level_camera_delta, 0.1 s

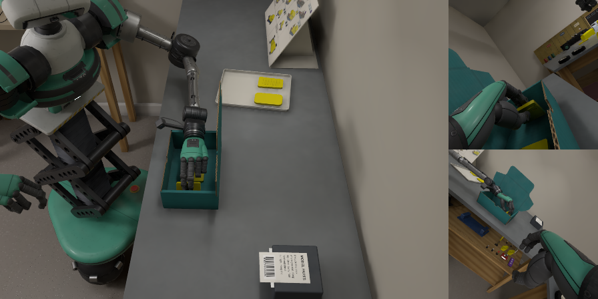R -470 806 569, 25 97 3, 97 -25 8, 48, tips 15 15 124, 24 78 125, 6 78 125, -10 40 66, -22 39 59. L -109 924 714, -2 76 -65, -5 65 76, 5, tips 15 -36 124, 24 -55 126, 5 -57 125, -10 -42 56, -22 -42 51. Base. Camera 973, -1 73 68, 100 1 0

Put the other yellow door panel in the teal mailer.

R500500500500500500501t500500500m500500500r500500500l501500500 L500501500500500500502t500501500i500498500m500498500r500500500l501500501 B500500500
